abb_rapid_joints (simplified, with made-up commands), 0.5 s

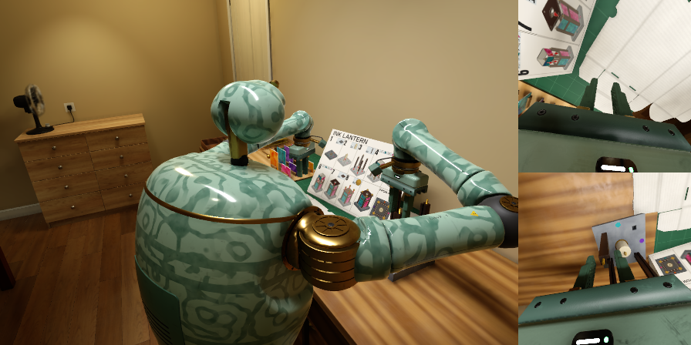R joints 103 41 -75 105 146 -133 -47, 484 -185 204, -1 1 -100, 31 95 0, 34. L joints 94 31 -67 60 121 -129 -15, 638 282 142, 1 0 -100, -100 -6 -1, 26. Torso joints 258. Base. Camera -297 -507 660, 61 69 -39, 73 -68 -6
T_ROB_R: MoveAbsJ [103.2,41.1,-75.0,105.2,145.7,-133.1,-47.4], v10, fine, tool0;
T_ROB_R: g_MoveTo 34.4;
T_ROB_L: MoveAbsJ [94.0,31.1,-67.4,60.2,120.7,-128.7,-14.6], v10, fine, tool0;
T_ROB_L: g_MoveTo 26.0;
Set_torso [258.4];
Set_base [0.0,0.0,0.0];

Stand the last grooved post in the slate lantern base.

T_ROB_R: MoveAbsJ [112.6,42.0,-79.3,103.1,150.2,-121.1,-22.3], v150, fine, tool0;
Set_base [0.0,-0.1,0.0];
